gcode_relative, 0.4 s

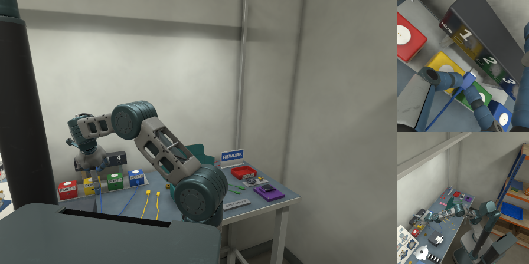R 511 485 111, 52 28 -81, 54 -84 7, 8, tips 0 -12 156, 112 0 148, 0 15 158, -108 0 151. Base. Camera -305 -121 543, 94 18 -27, 19 -98 0

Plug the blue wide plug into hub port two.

G91 G1 X5.1 Y2.8 Z-2.2 A1.2 B0.8 C0.0 S0.0
